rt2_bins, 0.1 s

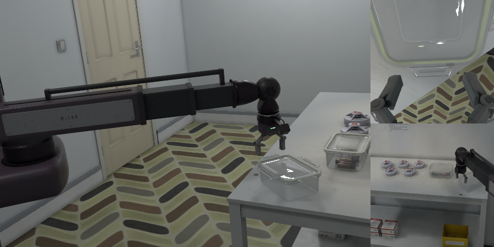R 732 -139 78, 0 0 -100, -100 -6 0, 70. Camera 171 -1274 579, 25 92 -29, 95 -29 -10

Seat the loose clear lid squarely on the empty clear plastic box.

0 129 114 128 128 128 128 0
